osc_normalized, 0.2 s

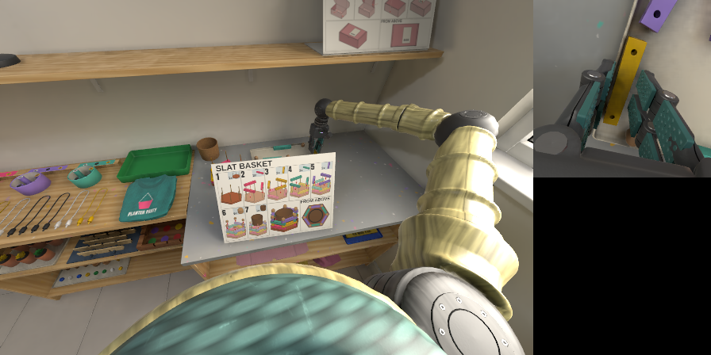R 783 -554 36, -1 0 -100, 12 99 0, 27. Base. Head -20 47. Camera 125 -28 653, 64 -23 -73, -34 -94 0

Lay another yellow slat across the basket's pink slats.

[-0.001, 0.001, -0.003, 0.000, 0.000, 0.000, 0.99, 0.000, 0.000, 0.000, 0.000, 0.000]
